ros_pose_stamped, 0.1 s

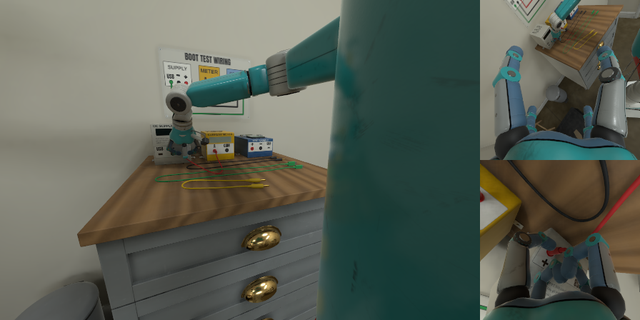R 612 -466 40, 42 -32 -85, 60 80 -1, 20, tips 0 -17 111, 12 0 74, 0 17 110, 1 0 74. L 385 127 428, 26 -79 -55, -87 -45 23, 126, tips 0 73 123, 73 0 123, 0 -73 123, -73 0 123. Base. Head -58 13. Camera 127 -79 156, 52 -83 -23, -85 -53 0
right_pose: {position: {x: 0.6117, y: -0.4655, z: 0.0396}, orientation: {x: 0.304, y: 0.911, z: -0.091, w: 0.262}}
right_gripper: {position: 0.0200}
right_thumb: {thumb_x: 0.0000, thumb_y: -0.0168, thumb_z: 0.1111}
right_index: {index_x: 0.0124, index_y: 0.0000, index_z: 0.0738}
right_middle: {middle_x: 0.0000, middle_y: 0.0165, middle_z: 0.1101}
right_ring: {ring_x: 0.0007, ring_y: 0.0000, ring_z: 0.0736}
left_pose: {position: {x: 0.3845, y: 0.1269, z: 0.4280}, orientation: {x: 0.778, y: -0.411, z: 0.343, w: 0.328}}
left_gripper: {position: 0.1261}
left_thumb: {thumb_x: 0.0000, thumb_y: 0.0727, thumb_z: 0.1231}
left_index: {index_x: 0.0728, index_y: 0.0000, index_z: 0.1231}
left_middle: {middle_x: 0.0000, middle_y: -0.0728, middle_z: 0.1231}
left_ring: {ring_x: -0.0728, ring_y: 0.0000, ring_z: 0.1231}
base: {forward: 0.0000, left: 0.0000, turn_left: 0.000}
head: {pan: -1.011, tilt: 0.230}

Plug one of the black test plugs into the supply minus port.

right_pose: {position: {x: 0.6085, y: -0.4637, z: 0.0411}, orientation: {x: 0.304, y: 0.911, z: -0.091, w: 0.262}}
right_gripper: {position: 0.0165}
right_thumb: {thumb_x: 0.0000, thumb_y: -0.0151, thumb_z: 0.1112}
right_index: {index_x: 0.0922, index_y: 0.0000, index_z: 0.1118}
right_middle: {middle_x: 0.0000, middle_y: 0.0153, middle_z: 0.1107}
right_ring: {ring_x: -0.0897, ring_y: 0.0000, ring_z: 0.1136}
left_pose: {position: {x: 0.3848, y: 0.1270, z: 0.4279}, orientation: {x: 0.778, y: -0.412, z: 0.343, w: 0.328}}
head: {pan: -1.010, tilt: 0.230}
